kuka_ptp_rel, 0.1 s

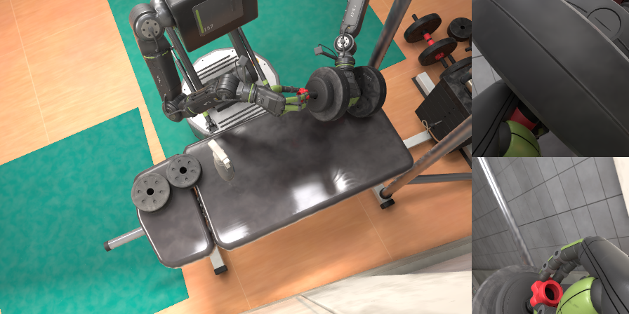R joints 27 10 -34 124 23 -52 67, 460 87 220, 16 92 -37, 94 -2 35, 25, tips 15 26 123, 27 63 125, 6 69 126, -10 43 56, -22 42 51. L joints 64 71 -90 115 -36 -15 136, 519 189 90, 42 -57 -71, -82 11 -56, 19, tips 9 -5 126, 20 -38 69, 6 -39 69, -9 -27 67, -20 -30 66. Torso joints 214. Base. Camera 892 -251 1268, -32 6 -95, 47 88 -10

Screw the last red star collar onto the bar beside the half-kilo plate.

R: PTP_REL {A1 0.06, A2 0.17, A3 -0.05, A4 0.04, A5 0.03, A6 0.07, A7 0.15}
R: GRIP(10.6)
R: SET_index({index_x -1.1, index_y -0.3, index_z -0.7})
R: SET_middle({middle_x 0.3, middle_y -0.6, middle_z -1.6})
L: GRIP(19.1)
